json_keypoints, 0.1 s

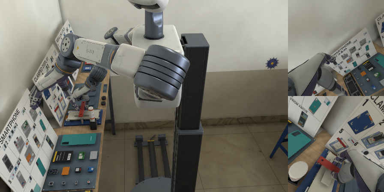R 420 -170 67, 0 -1 -100, 100 4 0, 17, tips 15 31 124, 24 63 125, 6 63 125, -10 43 56, -22 41 51. L 390 260 400, 0 0 -100, -100 0 0, 96, tips 15 12 123, 21 -106 124, 4 -106 125, -13 -107 122, -28 -104 102. Base. Camera 104 1003 902, -1 -84 -55, -100 2 -2
{"right": {"points": [419.5, -169.4, 187.3, 401.3, -170.8, 67.3, 438.5, -169.4, 67.4], "thumb": [15.2, 30.9, 123.9], "index": [23.7, 63.1, 125.0], "middle": [6.1, 63.0, 125.0], "ring": [-10.0, 42.9, 55.9], "little": [-22.1, 41.4, 50.8]}, "left": {"points": [389.8, 259.8, 519.6, 331.8, 259.9, 399.6, 447.8, 259.8, 399.6], "thumb": [15.1, 12.0, 123.1], "index": [21.1, -105.7, 124.2], "middle": [4.0, -106.2, 125.3], "ring": [-12.5, -106.9, 121.5], "little": [-28.1, -104.4, 102.2]}, "base": [0.0, 0.0, 0.000]}

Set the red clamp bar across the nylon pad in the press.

{"right": {"points": [419.6, -169.2, 186.5, 408.7, -170.4, 66.5, 431.2, -169.5, 66.5], "thumb": [16.7, 45.3, 119.3], "index": [22.8, 56.2, 123.0], "middle": [6.3, 55.8, 122.5], "ring": [-10.4, 42.3, 56.2], "little": [-21.6, 41.5, 51.1]}, "left": {"points": [390.0, 260.1, 519.6, 332.0, 260.1, 399.6, 448.0, 260.1, 399.6]}, "base": [0.0, 0.1, 0.000]}
